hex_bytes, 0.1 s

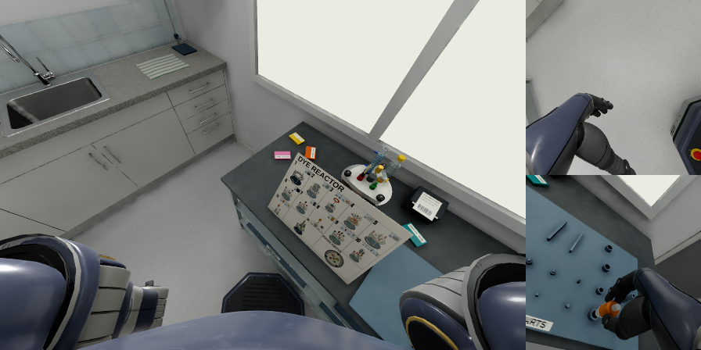R 612 677 -280, 0 100 0, 84 0 54, 18, tips 15 29 124, 24 61 125, 6 63 125, -9 40 59, -21 40 54. L -467 977 -55, 43 81 -40, 71 -57 -41, 96, tips 15 12 123, 21 -106 124, 4 -106 125, -13 -107 122, -28 -104 102. Base. Camera 1571, 0 82 57, 100 0 0

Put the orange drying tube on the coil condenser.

800800800800800800F7480080080080080080080080080080280C7E87FB80C7EF800800800800800800000800800800800800800800800800800800800800800800800800800
